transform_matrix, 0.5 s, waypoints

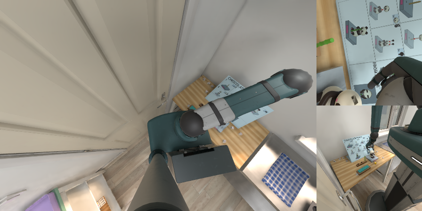R 125 -460 150, -44 -21 -87, 75 -63 -23, 40, tips 15 9 124, 15 85 125, 6 44 74. Base. Camera -5 163 1027, 36 -6 -93, -17 -98 0
matrix: 0.498 0.747 -0.441 0.125 0.751 -0.626 -0.212 -0.460 -0.434 -0.225 -0.872 0.150; gripper: 0.040; thumb: 0.015 0.009 0.124; index: 0.015 0.085 0.125; middle: 0.006 0.044 0.074
base: 0.000 0.000 0.000

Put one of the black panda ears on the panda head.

matrix: 0.496 0.748 -0.440 0.130 0.753 -0.623 -0.212 -0.458 -0.433 -0.226 -0.873 0.169; gripper: 0.039; index: 0.015 0.084 0.125; middle: 0.006 0.044 0.075
